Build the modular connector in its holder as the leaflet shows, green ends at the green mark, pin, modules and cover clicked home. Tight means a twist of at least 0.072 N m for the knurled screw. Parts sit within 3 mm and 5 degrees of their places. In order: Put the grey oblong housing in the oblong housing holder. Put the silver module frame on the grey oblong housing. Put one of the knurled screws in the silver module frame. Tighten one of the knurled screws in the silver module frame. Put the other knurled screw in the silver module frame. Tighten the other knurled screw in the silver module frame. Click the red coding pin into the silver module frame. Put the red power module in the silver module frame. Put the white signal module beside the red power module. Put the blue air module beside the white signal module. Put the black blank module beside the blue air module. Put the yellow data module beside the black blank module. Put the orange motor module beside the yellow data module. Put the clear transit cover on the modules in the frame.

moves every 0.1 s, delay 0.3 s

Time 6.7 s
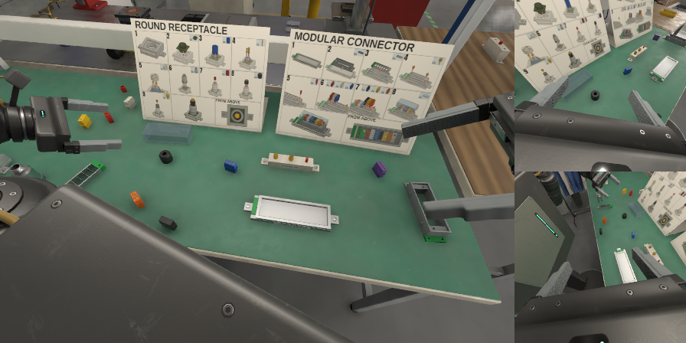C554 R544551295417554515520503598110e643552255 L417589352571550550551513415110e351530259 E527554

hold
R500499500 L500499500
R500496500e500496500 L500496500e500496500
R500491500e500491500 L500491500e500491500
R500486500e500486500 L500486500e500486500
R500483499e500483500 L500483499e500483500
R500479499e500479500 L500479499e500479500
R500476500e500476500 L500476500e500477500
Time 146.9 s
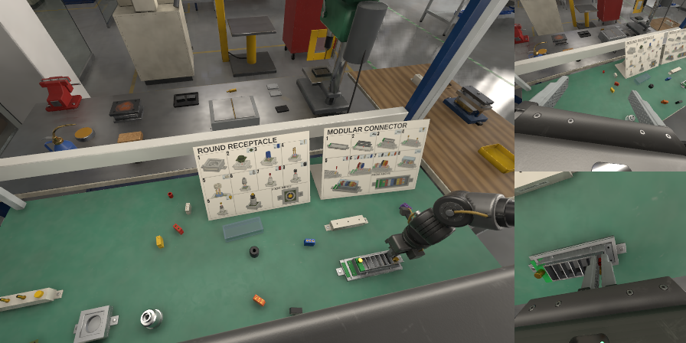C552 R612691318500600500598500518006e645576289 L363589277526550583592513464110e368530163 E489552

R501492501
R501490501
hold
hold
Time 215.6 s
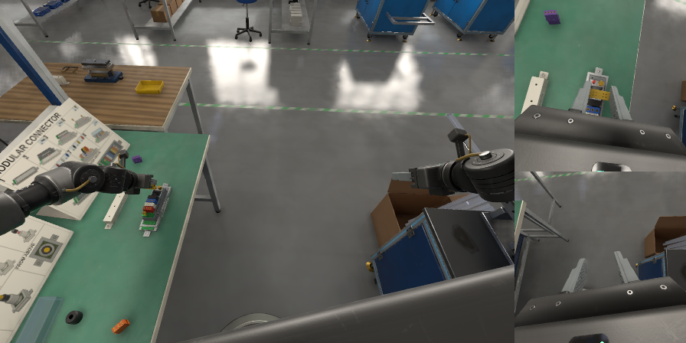C552 R599622349489579561598500519050e655543272 L397674379504583556600499493033e372587290 E489552

L499513499
L499511499501500501500
hold
L500502500
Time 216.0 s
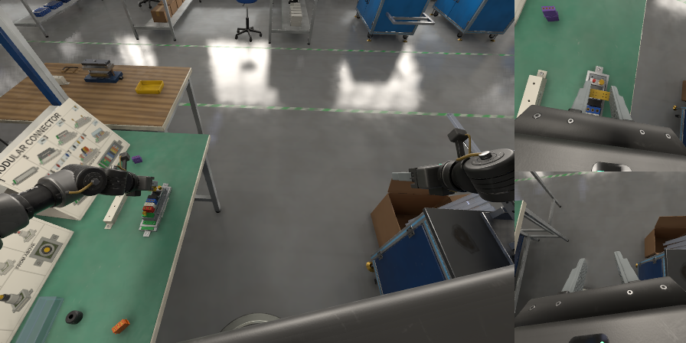C552 R599622349488579561598500519050e655543272 L397678379504583556600499493033e374589290 E489552

hold
hold
L500501499499499500500
L499503498
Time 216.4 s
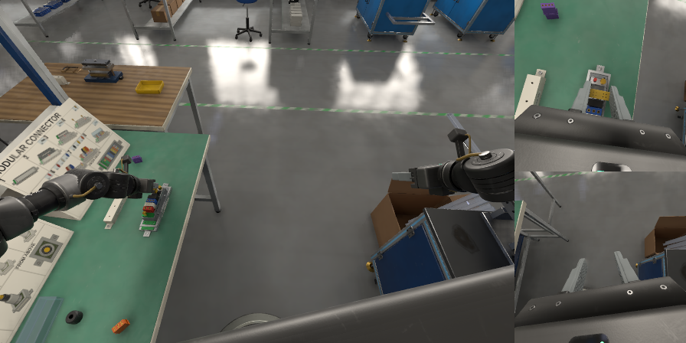C552 R599622349488579561598500519050e655543272 L397680379503583556600500493033e374590289 E489552

L499507499
L500511499
L500512500
L500512499
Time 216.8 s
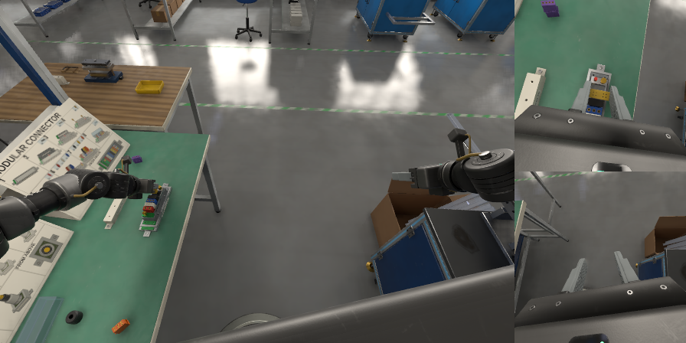C552 R599622349488579561598500519050e655543272 L397681379503583555600500494033e375590290 E489552

L500509500
L500506500
L500504500
L500504499
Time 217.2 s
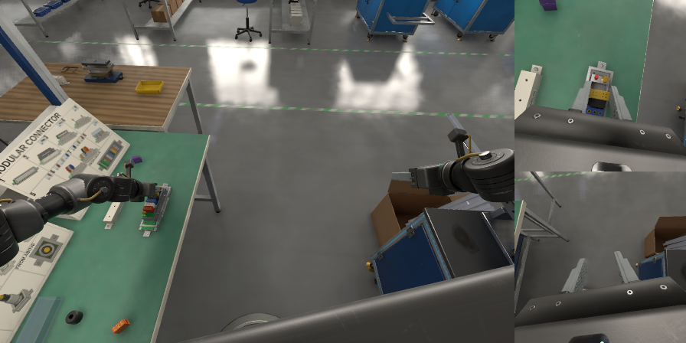C552 R599622349488579561598500519050e655543272 L397686379503583555600500494033e377594290 E489552

L500503499
L500504499
hold
hold
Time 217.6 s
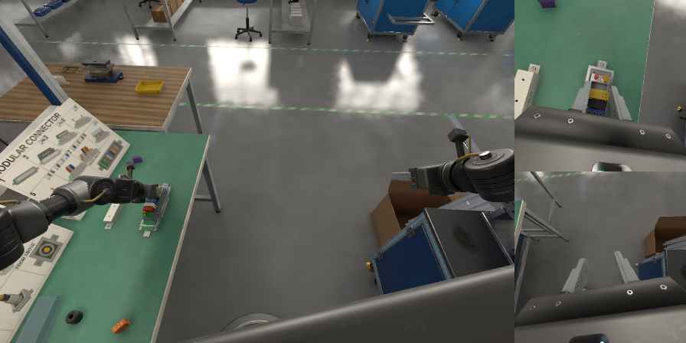C552 R599622349489579561598500519050e655543272 L397687379503583556600500494033e378594290 E489552

L500506500
L500510499
L500512499
L500513499
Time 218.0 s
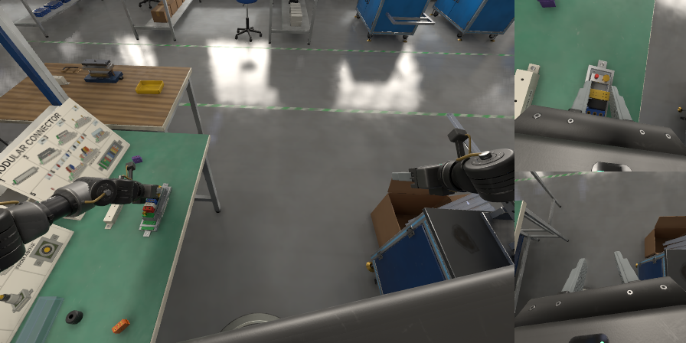C552 R599622349488579561598500519050e655543272 L397688379503583556600500494033e379595291 E489552

L500516499
L500519499
L500516500
L500515499
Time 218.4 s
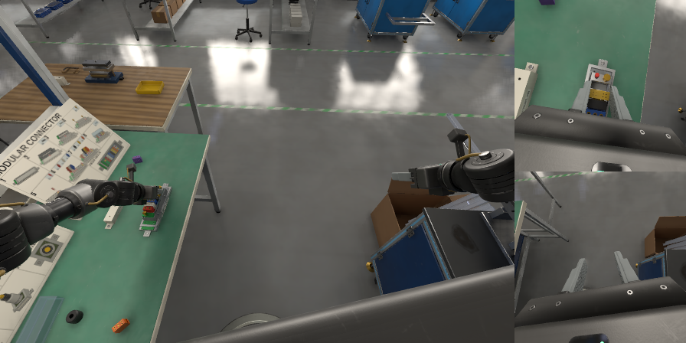C552 R599622349488578561598500519050e654543273 L396690380503582557600500494033e380596291 E489552

L500509499
L500503499
L500501499
hold
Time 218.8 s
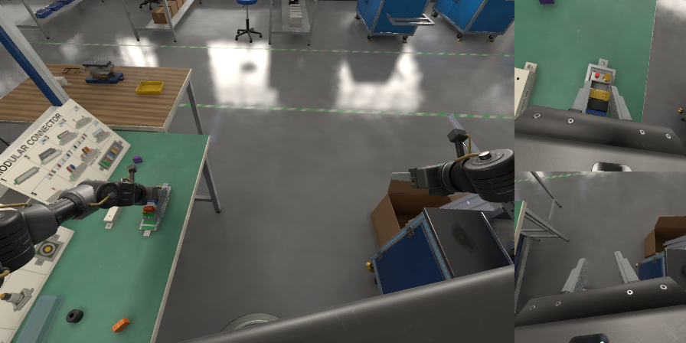C552 R599622349488578561598500519050e654543273 L396691380503582557600500495033e381597292 E489552

hold
hold
L500501500
R499498501 L500501500499501499517
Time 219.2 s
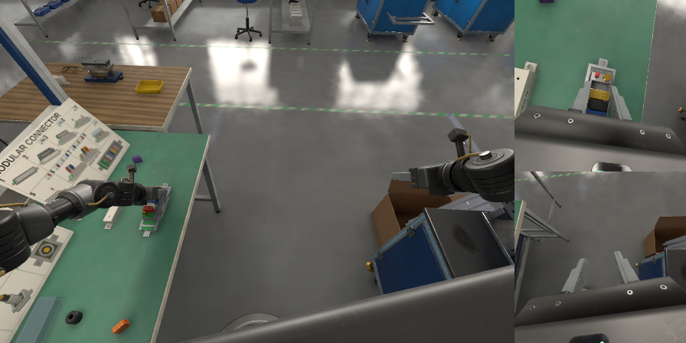C552 R599622349489579561598500519050e655543272 L397691379503583556600500494033e380597290 E489552

R497486501499500501500
R494472501 L500500500
R491460502498501501500 L500497500
R489452502498501501500 L499490500500500500500
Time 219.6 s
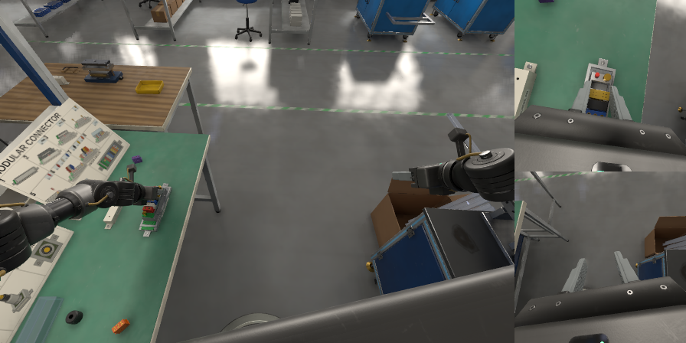C552 R599620349488579560598501519050e655542272 L397691379504583556600500494035e380597291 E489552

R489448502498501502500 L499485500
R491450502498502502500 L500482500
R494465502e493518525 L500487499
R497483502e496504515 L501494498e497496499
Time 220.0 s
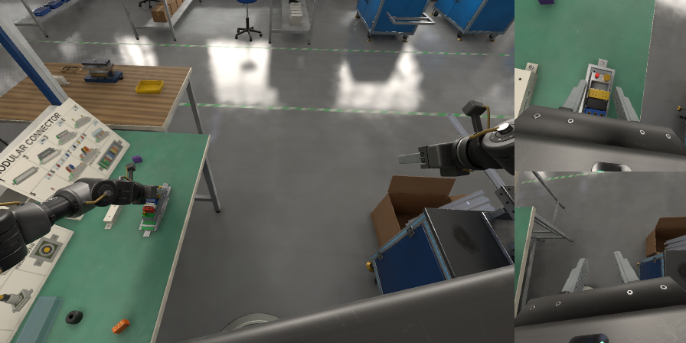C552 R595601350487580559598503518050e654544275 L397687379504583555600500494050e378594290 E489552

R498492502e498496507 L501498497e496498499
R498493501e499494503 L500499496e496499499
R498491500e499493503 L499498496e496499499
R497491500499500500500e499492503 L500497497499500500500e498499499
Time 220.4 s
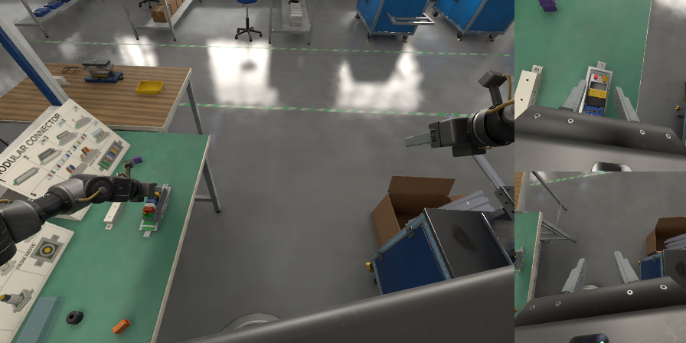C552 R593591350487580558599504516050e652548282 L397684378504583555600500494050e376592289 E489552

R498492500e499493501 L500498497
R499492501e499492500 L501499497
R498493501e499491501 L501499496
R498493500e499491501 L500498496500499500500
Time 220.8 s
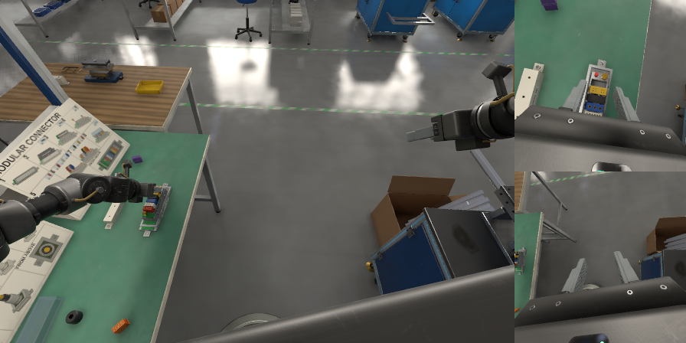C552 R592587350487581557599505516050e652545283 L397683377504584555600500494050e374591289 E489552

R498492500e499492501 L499498497
R498492500e500492500 L500499497
R498492500500501501500e499492500 L500498497499500500500
R498493500 L500498497
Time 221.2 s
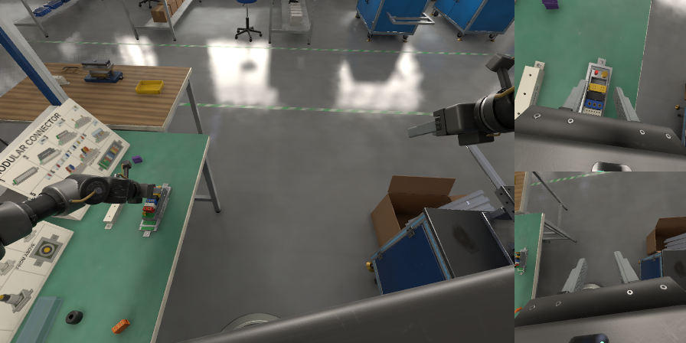C552 R591585351487581557599505516050e651541284 L397682375503584555600500495050e373591288 E489552

R497490501499500500500 L501498494
R492474503499500500500e493475508 L502498480498500500500
R483461505498500501500e488459511 L502496465497499500510
R472470508e482455517 L501496455496499500500
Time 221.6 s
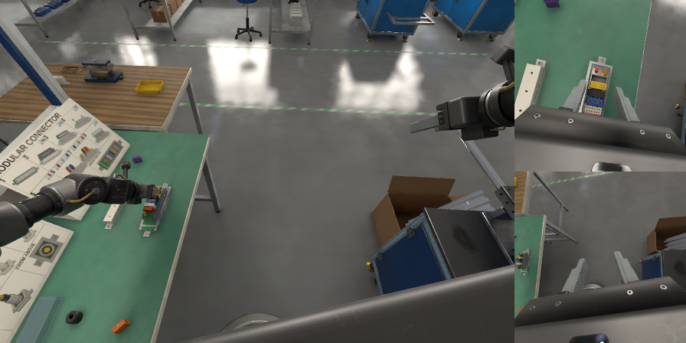C552 R591582351487581557599506515050e651539284 L397682374503584554600500495050e372591287 E489552

R464493510 L501497452496499500500
R469522510500499499500 L502498452496499500500
R478543510501499499500 L504498453496498500500
R486554508502499499500 L505497456496498500500
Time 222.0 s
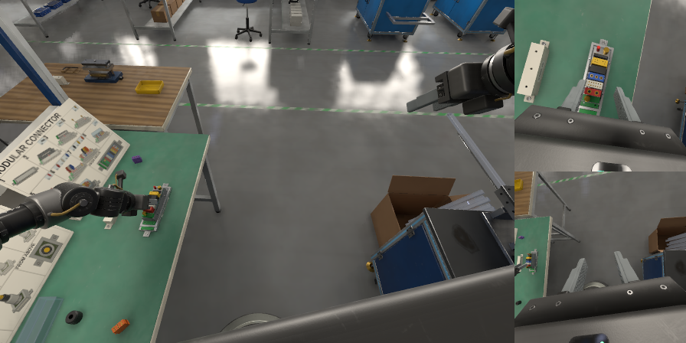C552 R582570354486582556599506515050e646524289 L398680359502586550600500496059e365589280 E489552

R490556506502499499500 L504496460496499500500
R490555504502499499500e490518524 L503497463
R489554503503499499500e490520523 L501498468498500500500
R489551503503499499500 L500500481
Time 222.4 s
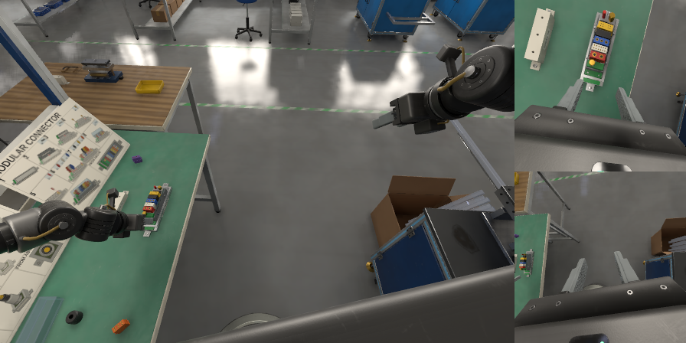C552 R572591358487581557599504516050e638524303 L399678337501589545600500498060e356587267 E489552

R491549504502499499500
R494544504502499499500e495532514
R496537503502499499500e497531510
R498522501
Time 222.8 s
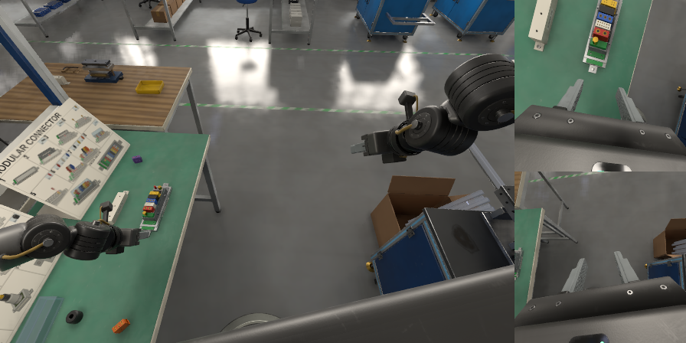C552 R568612360488580559598501518050e634533313 L400678329501590544600500498060e354586263 E489552

hold
R500500499
hold
hold
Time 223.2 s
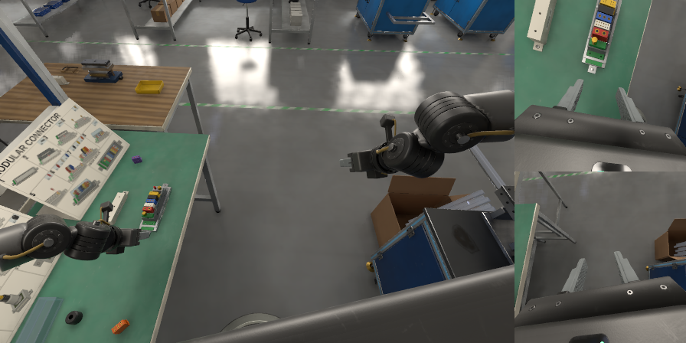C552 R566623360488579560598500519050e632541316 L400678329501590543600500498060e354586263 E489552

hold
hold
hold
L501500500
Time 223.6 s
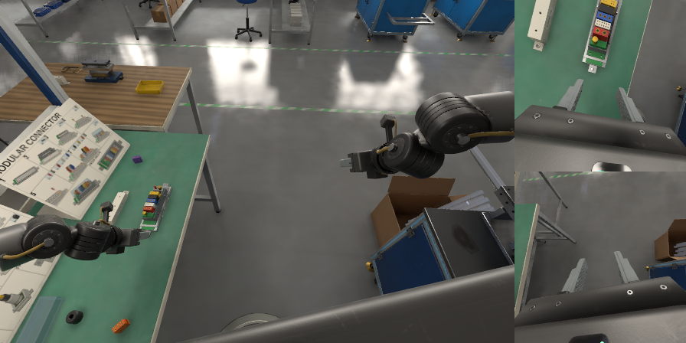C552 R567623360488579560598500519050e633542316 L400678329501590543600500498060e354586263 E489552

hold
hold
hold
L500499500 B500500495
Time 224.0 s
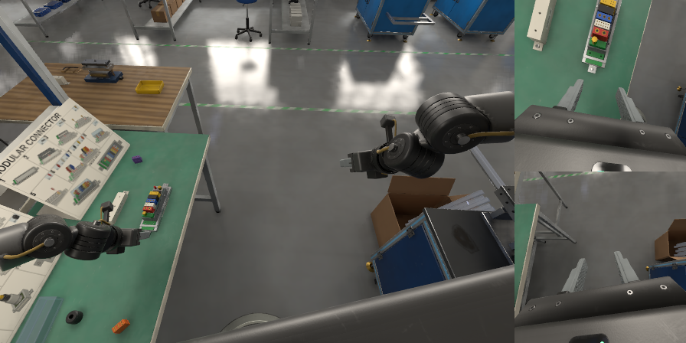C552 R567623360488579560598500519050e633542316 L400678329501590543600500498060e354586263 E489552

B500500482
R501500499 B500500463
L502500501 B500500448
R504500499 B500500441
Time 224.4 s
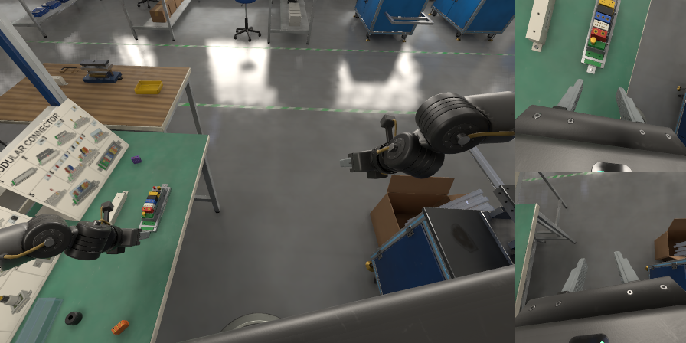C552 R567623360488579560598500519050e632542316 L400678329501590543600500498060e354586262 E489552

B500500441
B500500449
B500500464
R497499499 B500500482
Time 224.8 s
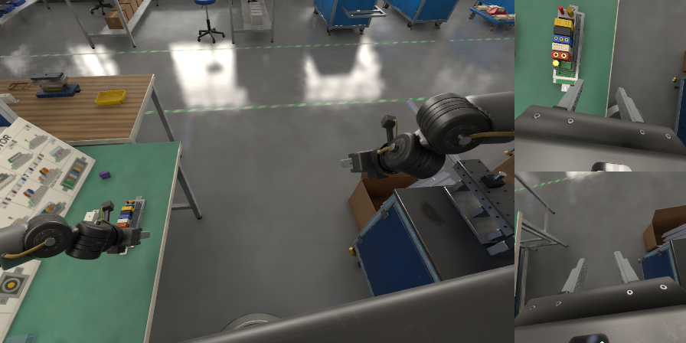C552 R567623360488579560598500519050e631542318 L401678329501590543600500498060e353586260 E489552

R497500500 B504500496
R497500501 L498500499 B513500501
B525500501
B536500500
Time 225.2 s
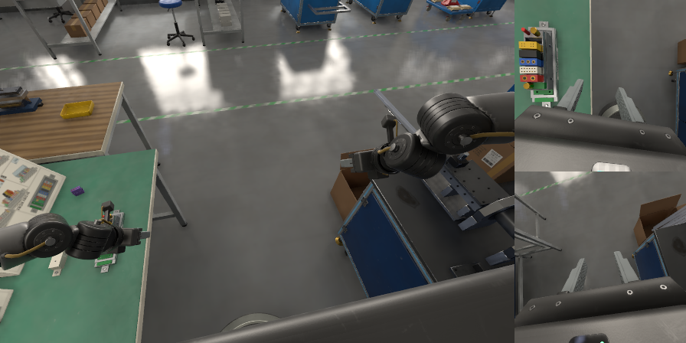C552 R567622360488579561598500519050e633542316 L400678329501590544600500498060e354586264 E489552

B545500500
B553500500
B559500500
B563500499
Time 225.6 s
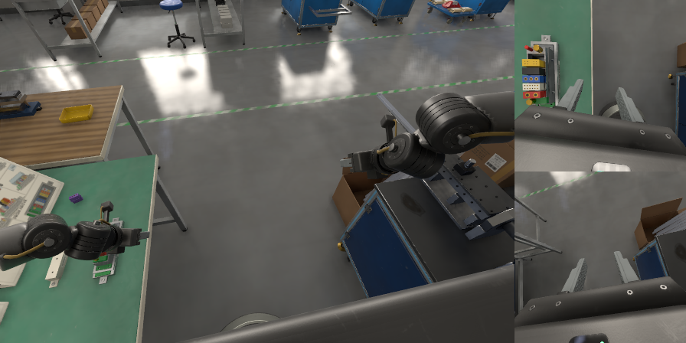C552 R567622361488579561598500519050e633542314 L400678329501590544600500498060e354586262 E489552

B564500499
B564500500
B561500500
B556500500
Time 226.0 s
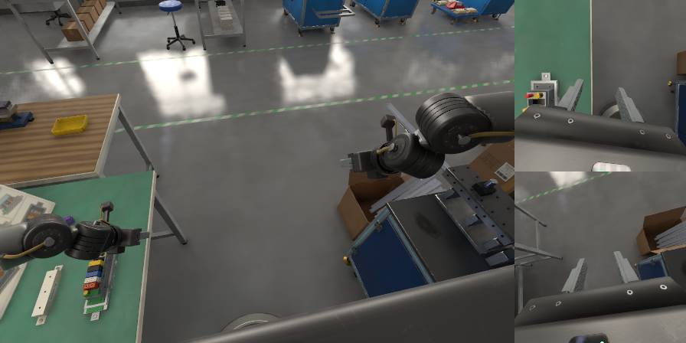C552 R567622360488579560598500519050e634542312 L400678329501590544600500498060e355586260 E489552

B549500499
B541500500
B530500500
B519500500
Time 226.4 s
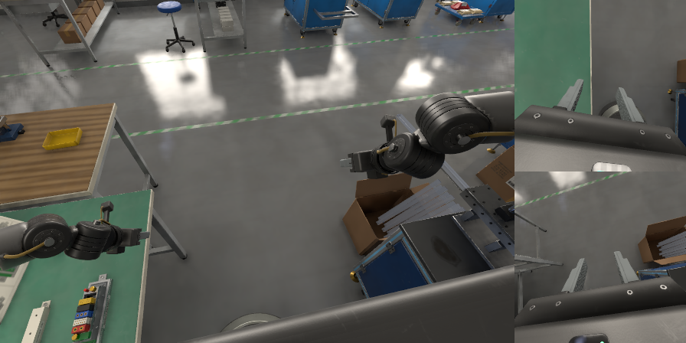C552 R567623360488579560598500519050e634542312 L400678328501590543600500498060e355586259 E489552

hold
B501500505
B499500513
B499500523
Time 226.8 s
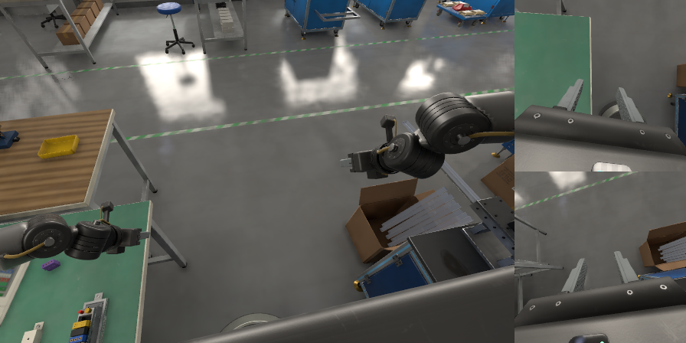C552 R567623360488579560598500519050e633542314 L401678328501590543600500498060e354586262 E489552

R498500502 L498501500 B500500532
R497501503 B501500541
B500500548
B500500556
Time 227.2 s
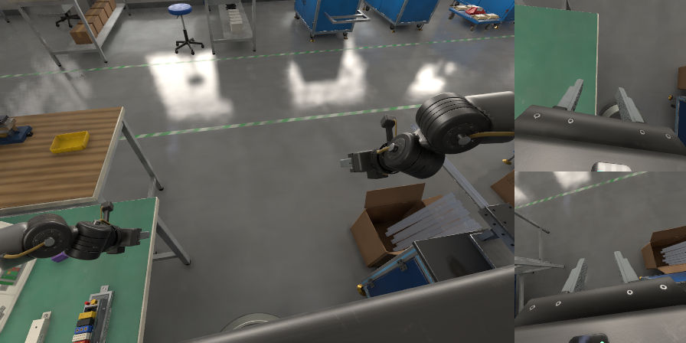C552 R567622360488579560598500519050e634542315 L400678329501590544600500498060e354586266 E489552

L499499498500499500500 B500500562
B500500568
R499500500 B500500573
B500500576
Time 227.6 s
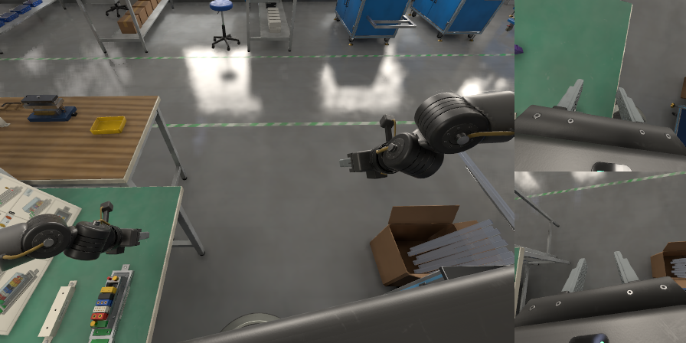C552 R566623360488579560598500519050e635542312 L400678328501590543600500498060e355586266 E489552

R499500501 B500500578
L500500499 B500500580
B500500580
B500500580
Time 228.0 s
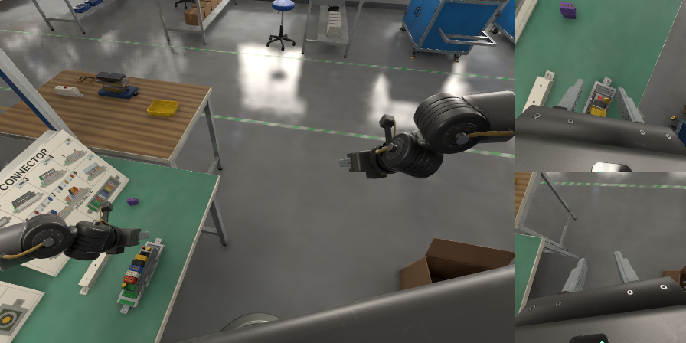C552 R566623360488579560598500519050e632542316 L400678328500590543600500499060e354586263 E489552

B500500577
B500500575
B500500571
B500500566
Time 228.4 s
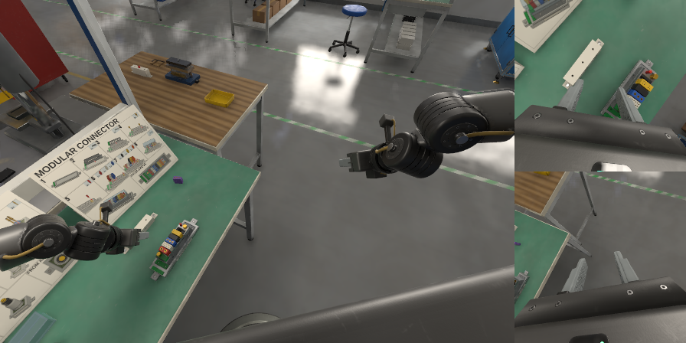C552 R566623361488579560598500519050e635542312 L400678328500590543600500499060e355586267 E489552

B500500559
B500500552
R501500499 B500500546
L501500501 B500500538
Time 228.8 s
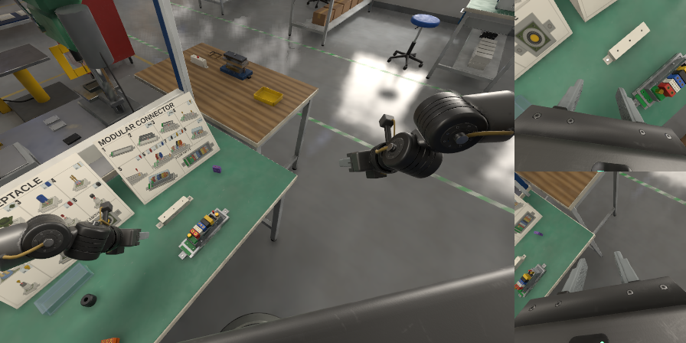C552 R566623361488579560598500519050e635542313 L400678328500590543600500499060e355586266 E489552

B500500528
R502500500 B500500519
L501499500 B500500510
R502500499 L502499500
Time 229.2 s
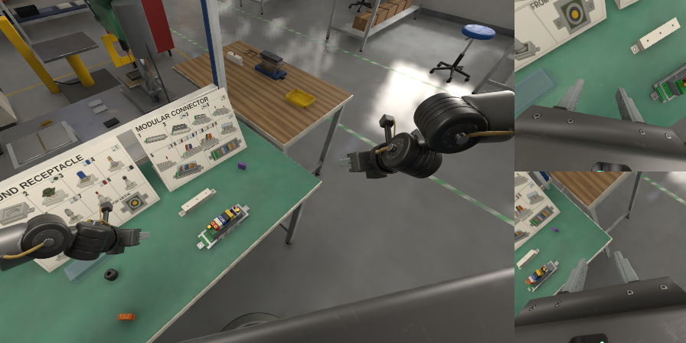C552 R566623360488579560598500519050e633542315 L400678329500590543600500499060e355586265 E489552

hold
L501500500500501500500
hold
L499500500
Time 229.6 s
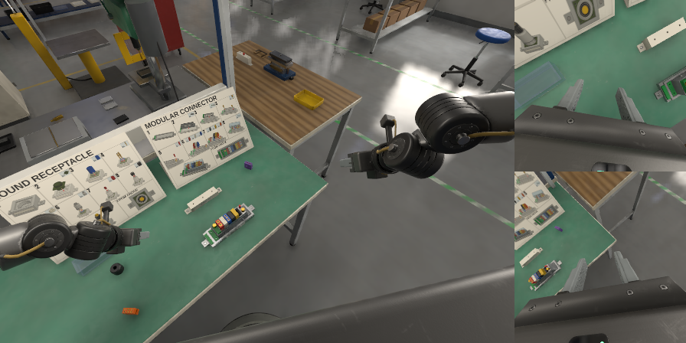C552 R567623360488579560598500519050e633542316 L400678329500590543600500499060e354586263 E489552

hold
hold
hold
E508500
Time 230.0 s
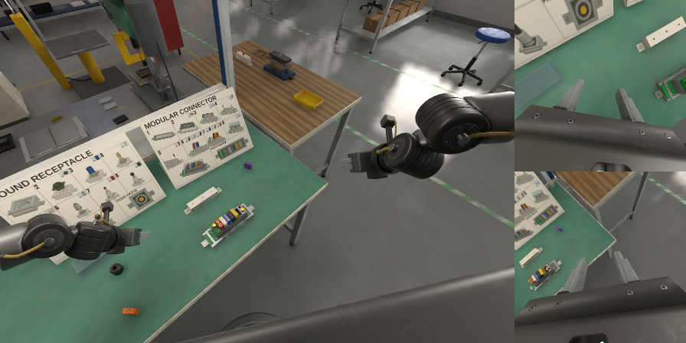C552 R567623360488579560598500519050e633542316 L400678329501590543600500498060e354586263 E489552

E528500
E549500
E556500
E543500
hold
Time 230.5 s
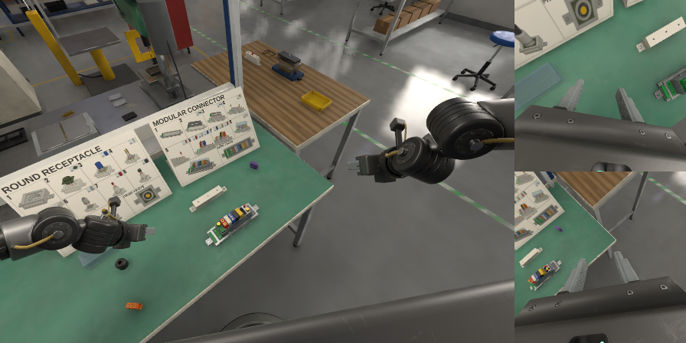C552 R574623356492579561599500512050e638542307 L406678335503590543600500492060e356586272 E493552

hold
hold
hold
hold
